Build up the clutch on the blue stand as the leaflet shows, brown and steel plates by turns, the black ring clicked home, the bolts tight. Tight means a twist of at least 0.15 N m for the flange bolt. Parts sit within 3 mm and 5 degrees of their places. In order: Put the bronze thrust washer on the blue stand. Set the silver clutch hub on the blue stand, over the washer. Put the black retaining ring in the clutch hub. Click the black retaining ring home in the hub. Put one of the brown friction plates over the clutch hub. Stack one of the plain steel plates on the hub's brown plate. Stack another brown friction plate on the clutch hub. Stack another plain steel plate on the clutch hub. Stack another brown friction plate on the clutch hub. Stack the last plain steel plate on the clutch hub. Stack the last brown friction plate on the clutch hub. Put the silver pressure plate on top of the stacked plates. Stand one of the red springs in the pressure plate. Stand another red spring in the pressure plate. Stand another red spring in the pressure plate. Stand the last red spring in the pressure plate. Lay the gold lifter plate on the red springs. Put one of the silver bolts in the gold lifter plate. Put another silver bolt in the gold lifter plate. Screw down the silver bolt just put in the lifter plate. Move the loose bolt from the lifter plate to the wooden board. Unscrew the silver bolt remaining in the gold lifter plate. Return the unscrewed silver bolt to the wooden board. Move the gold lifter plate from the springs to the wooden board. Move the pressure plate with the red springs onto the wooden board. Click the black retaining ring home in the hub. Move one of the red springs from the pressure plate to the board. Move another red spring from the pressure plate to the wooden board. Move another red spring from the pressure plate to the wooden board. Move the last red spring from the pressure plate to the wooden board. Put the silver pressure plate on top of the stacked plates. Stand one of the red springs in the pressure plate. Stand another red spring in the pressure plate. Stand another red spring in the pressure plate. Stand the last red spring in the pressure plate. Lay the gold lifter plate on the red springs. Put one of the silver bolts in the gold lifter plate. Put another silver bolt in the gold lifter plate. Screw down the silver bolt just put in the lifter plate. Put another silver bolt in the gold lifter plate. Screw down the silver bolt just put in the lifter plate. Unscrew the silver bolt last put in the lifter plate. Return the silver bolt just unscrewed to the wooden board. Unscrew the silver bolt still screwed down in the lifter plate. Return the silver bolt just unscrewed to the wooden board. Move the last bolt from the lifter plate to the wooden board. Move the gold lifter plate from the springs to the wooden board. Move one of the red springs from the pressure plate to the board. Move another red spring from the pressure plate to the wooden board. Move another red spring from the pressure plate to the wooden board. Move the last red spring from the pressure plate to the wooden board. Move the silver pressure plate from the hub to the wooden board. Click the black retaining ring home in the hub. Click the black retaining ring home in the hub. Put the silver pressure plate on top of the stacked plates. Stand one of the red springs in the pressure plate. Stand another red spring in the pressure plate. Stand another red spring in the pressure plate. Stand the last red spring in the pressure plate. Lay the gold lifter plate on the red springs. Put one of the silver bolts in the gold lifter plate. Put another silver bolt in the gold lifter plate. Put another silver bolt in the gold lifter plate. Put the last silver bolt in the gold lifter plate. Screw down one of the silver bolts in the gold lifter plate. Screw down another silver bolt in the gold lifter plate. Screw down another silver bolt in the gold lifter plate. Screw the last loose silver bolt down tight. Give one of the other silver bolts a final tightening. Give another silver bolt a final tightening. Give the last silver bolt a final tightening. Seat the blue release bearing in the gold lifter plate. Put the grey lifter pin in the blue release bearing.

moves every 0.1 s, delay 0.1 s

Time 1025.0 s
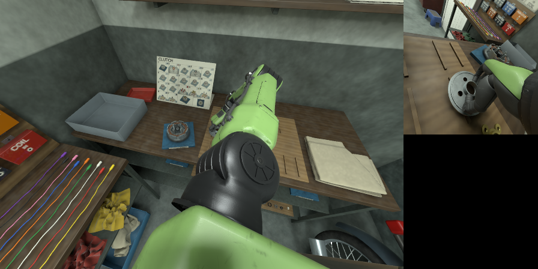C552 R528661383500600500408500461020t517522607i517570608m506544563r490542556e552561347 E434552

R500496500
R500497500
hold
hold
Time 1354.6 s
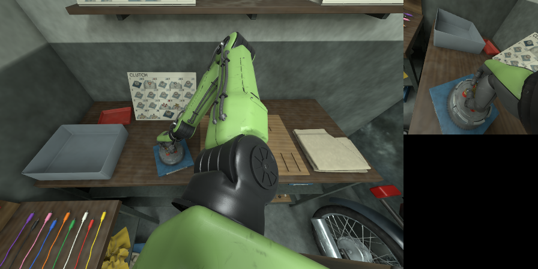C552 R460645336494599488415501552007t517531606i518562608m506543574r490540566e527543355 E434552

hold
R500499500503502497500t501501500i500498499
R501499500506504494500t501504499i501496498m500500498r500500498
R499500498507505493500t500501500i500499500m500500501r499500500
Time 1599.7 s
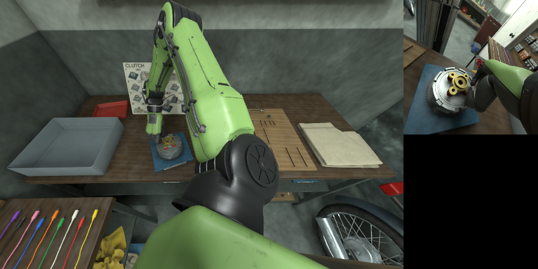C552 R455632345501600499485500401005t517532606i518561608m507543574r490540566e490527348 E434552

R500499500500514500500
R500500500500514501500
R500500500500515500500
R500500500499515500500
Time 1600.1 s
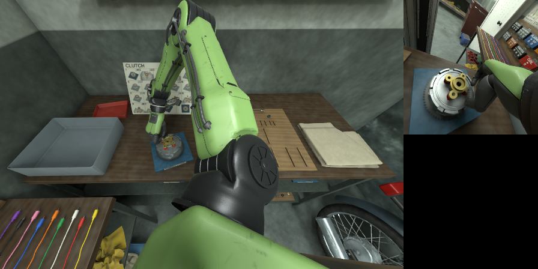C552 R455632345500600499464500407005t517532606i518561608m507543574r490540566e498527350 E434552

R500500501498513500500
R500500500498508500500
hold
hold
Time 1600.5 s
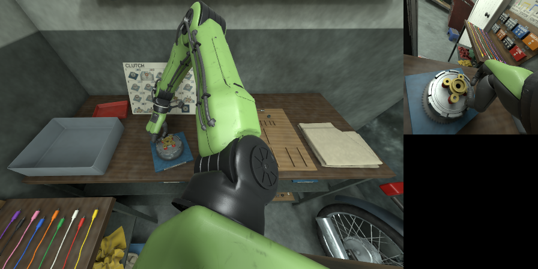C552 R455632345500600497450498414005t517532606i518561608m507543574r490540566e504528352 E434552

R500500500t500504500i500496500
Rt500505500i500495500
Ri500495500
Ri501495500
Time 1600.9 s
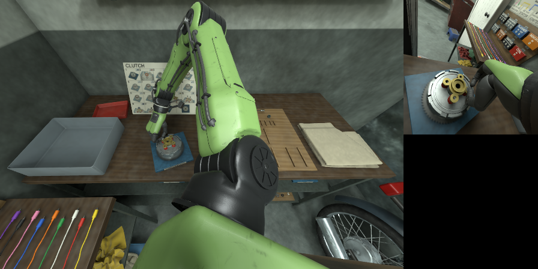C552 R455632345500600497450498414000t517536606i518558608m507543574r490540566e504528352 E434552

Rt500497500i501495500
Rt500498499i500498499
Rt501502497i501496497m500500498r500500499
Rt501506496i501494495m500500497r500500497
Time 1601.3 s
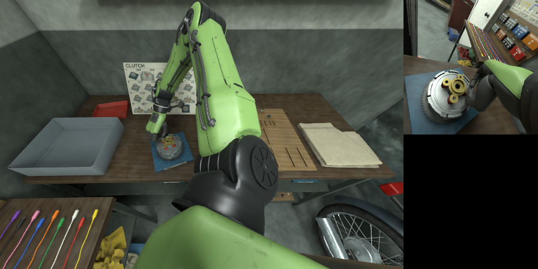C552 R455632345500600497450498414000t517534606i519555608m507543574r490540566e505528352 E434552

Rt501507497m500500497
Rt501508497i502492496m500500497r500500497
Rm500500497r500500497
Rm500500497
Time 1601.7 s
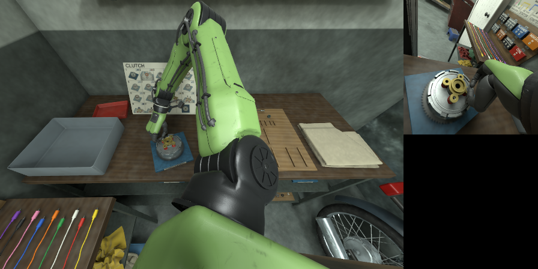C552 R455632345500600497450498414000t518535606i520555608m507544570r490540562e505528352 E434552

R501500500500499500500m500500497r500500497
R501500499501494500500
R501501499502488500500m500500497r500501497
R501501499502485500500
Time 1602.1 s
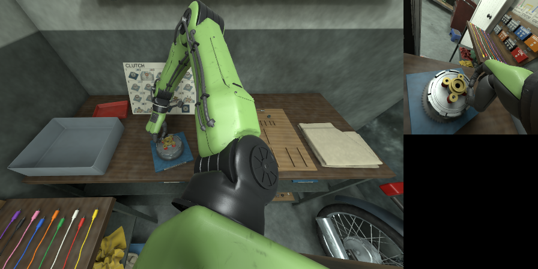C552 R455631345501600498455499411000t518536606i521556609m507544567r490540559e503527351 E434552

R501501499501485500500m500500497
R501501500501485500500t500507496m500501498r500501499
R501501500500485500500
R501501500500485500500
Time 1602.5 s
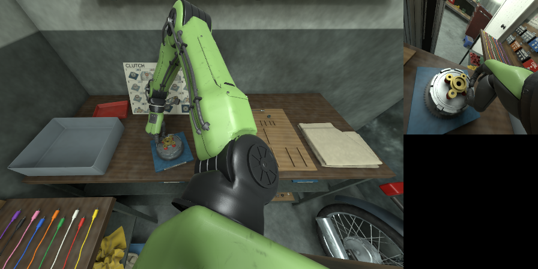C552 R455631345501600500476500403000t519535606i521556609m507544563r490542557e496526350 E434552

R501501500499485500500m500501499r499501499
R501501500498484500500
R501501500498484501500
R501501500497485501500
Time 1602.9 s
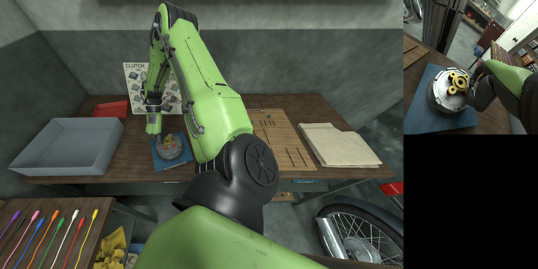C552 R455631344501600498498498400001t519535606i521556609m507545563r489543556e488527348 E434552

R501500501497487500500t500506497i499493495
R500501501498491500500t500502499i500498499
Rt500499500i500501500
R500500500t500497500i501502500
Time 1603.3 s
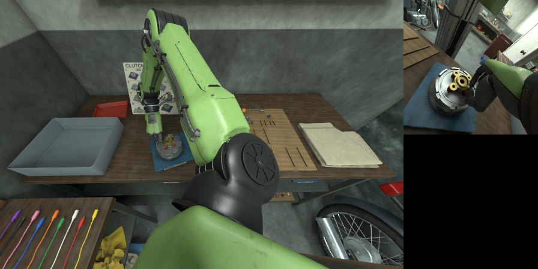C552 R455632344501600494514494401001t519535606i520556609m507545562r489543556e483528346 E434552

Rt500495501i500504500
R500500500t500497500i500504500
Rt500499500i499504499m500499505r500498504
Rt499501500i498502499m500498507r500499505
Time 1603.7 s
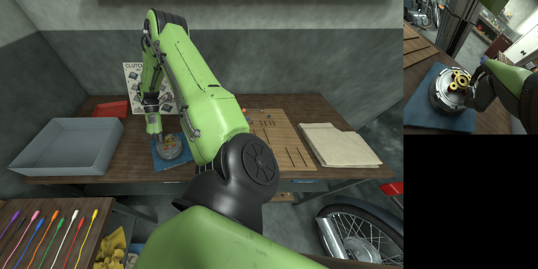C552 R455632344501600494514494401006t518531606i520560609m507545563r489543556e482528345 E434552

Rm500499508r500500506
Rm499500506r501499506
Rm499500505
Rr501498503
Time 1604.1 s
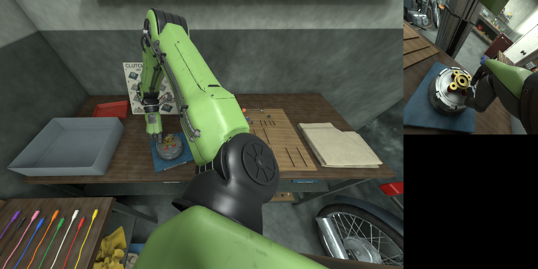C552 R455632344501600494514494401005t518532606i519562608m506544572r490541563e482528346 E434552

Rm500500502r500499502
R500500500501501500500t500496500i499503500r500500501
R500500500502505499500
R500500499503510498500t500497500i499503500
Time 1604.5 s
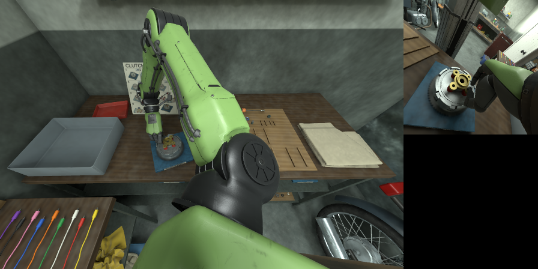C552 R455632344501600495512495401008t518531606i518563608m506544574r490540566e483528346 E434552

R500500499503512498500
R500500500503512498500
R500501500503513498500
R500501500503513498500
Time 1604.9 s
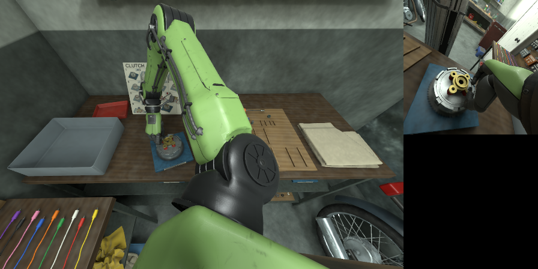C552 R455632344504600499495499400011t518529606i517565608m506544574r490540566e486527347 E434552

R500500500502512498500
R500500500501512498500
R500501500501512498500
R499501500501513498500
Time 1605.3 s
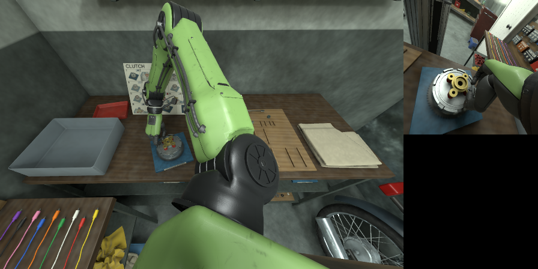C552 R455633344507600501476502403011t518529606i517565608m506544574r490540566e490527348 E434552

R499501500501513499500
R499501500500512499500
R500501500500512499500
R500500500500513498500
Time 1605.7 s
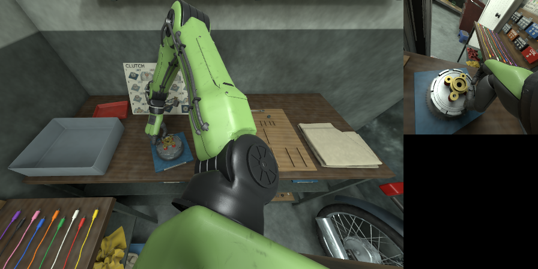C552 R455633345509600500458504409011t518529606i517565608m506544574r490540566e495526349 E434552

R500500501499513498500
R500501501499511499500
R500501500499507500500
hold
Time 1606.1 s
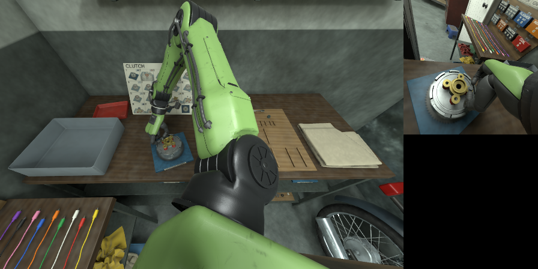C552 R455634345511599498443504418011t518529606i517565608m506544574r490540566e499527351 E434552

R499500500500500500500
hold
hold
hold
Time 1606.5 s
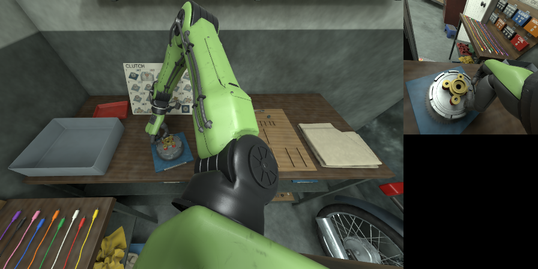C552 R455634345511599498442504418011t518529606i517565608m506544574r490540566e500527351 E434552

R499500500500500500500
R499500500500501500500
R499500499
R499500499500500500500
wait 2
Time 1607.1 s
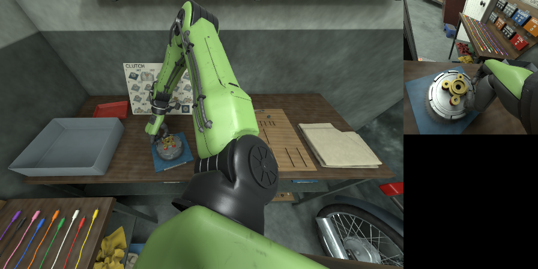C552 R455634345511599498442505419011t518529606i517565608m506544574r490540566e500527351 E434552

Rt500504500i501496500
Rt500505500i501495500
Ri501495500
Ri500495500
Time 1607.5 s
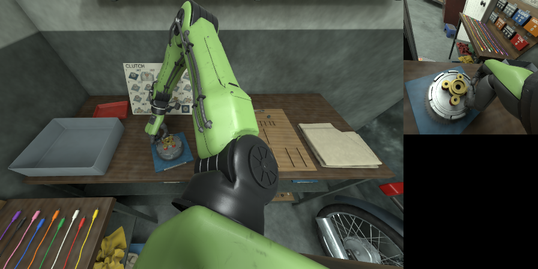C552 R455634345511599498442505419005t518532606i518562608m506544574r490540566e500527351 E434552

Rt500497500i500495500
Ri500495500
Ri501495500
Ri501495500
Rt500502499i500498498
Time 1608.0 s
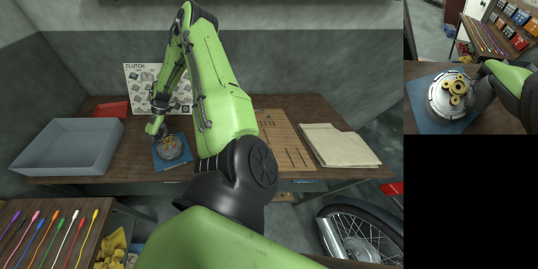C552 R455634345511599498442505419005t517530607i519556608m506544574r490540566e500527351 E434552

Rt500505498i500497497m500500497r500500497
hold
Rt501504499i501496498m500500497r500500497
R500500500m500500497r500500497
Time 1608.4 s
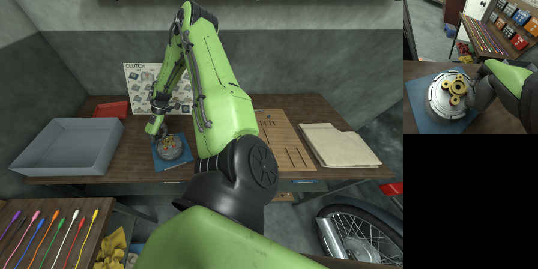C552 R455634345511599498442505419002t517533606i519556608m506544572r490540564e500527351 E434552

Rm500500497
Rt500501499m500500497r500500497
hold
Rm500500497r500501498
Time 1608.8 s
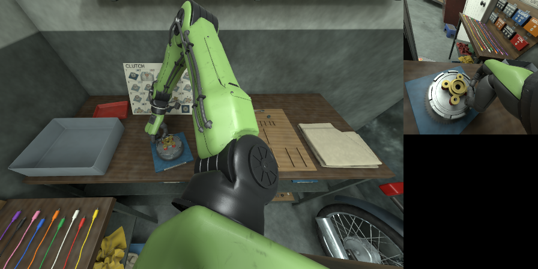C552 R455633345511599498442505419001t518533606i519556608m506544568r490540560e500527351 E434552

hold
R500500500
R500499500
R500498500
R500497500
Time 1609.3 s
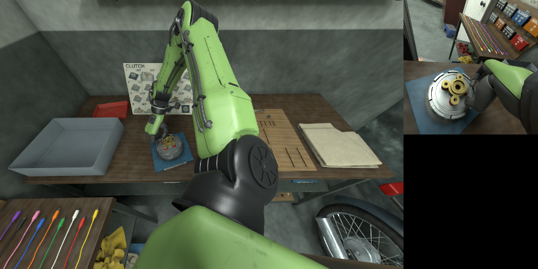C552 R455633345511599498442505419001t518533606i519556609m506544566r490541558e500527351 E434552

Rr500501500
Rt500503499i501494496
hold
hold
